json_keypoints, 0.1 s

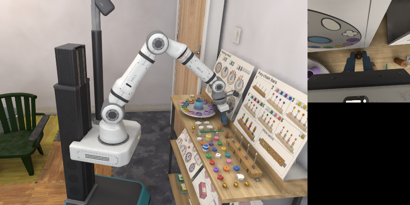R 648 180 35, 29 10 -95, 30 -95 0, 17. Base. Camera 473 -1038 655, -16 90 -41, 98 18 2
{"arm": {"points": [613.4, 168.5, 149.0, 642.6, 197.8, 34.8, 653.9, 162.6, 34.6]}, "base": [0.0, 0.0, 0.000]}

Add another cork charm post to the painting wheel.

{"arm": {"points": [614.1, 168.6, 180.9, 643.9, 196.0, 66.8, 654.0, 164.5, 66.6]}, "base": [0.1, 0.0, 0.000]}
